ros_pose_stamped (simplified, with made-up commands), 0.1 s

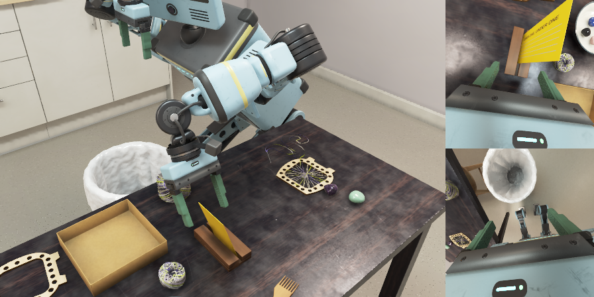R 428 62 258, 0 0 -100, 0 -100 0, 110. L 542 530 68, 0 50 -87, 100 1 0, 82. Camera 891 1022 644, -51 -64 -57, -78 62 0
right_pose: {position: {x: 0.4277, y: 0.0622, z: 0.2576}, orientation: {x: -1.000, y: 0.000, z: 0.000, w: 0.000}}
right_gripper: {position: 0.1100}
left_pose: {position: {x: 0.5425, y: 0.5304, z: 0.0678}, orientation: {x: -0.679, y: -0.687, z: -0.183, w: 0.184}}
left_gripper: {position: 0.0819}

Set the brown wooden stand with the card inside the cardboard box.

right_pose: {position: {x: 0.4276, y: 0.0623, z: 0.2576}, orientation: {x: -1.000, y: 0.000, z: 0.000, w: 0.000}}
left_pose: {position: {x: 0.5408, y: 0.5350, z: 0.0493}, orientation: {x: -0.682, y: -0.685, z: -0.184, w: 0.182}}
